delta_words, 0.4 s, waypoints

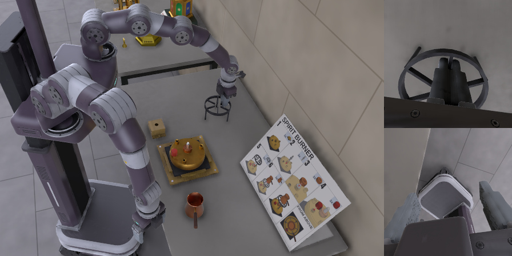R -86 1084 532, 0 100 0, -67 0 -75, 86. L 205 1147 1202, 0 100 0, 44 0 -90, 4. Base. Camera 1222, 3 74 67, 100 -5 0

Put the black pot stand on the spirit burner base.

R right 0 L left 8 up 30 near 18 ccw 6 close 4 B500500500
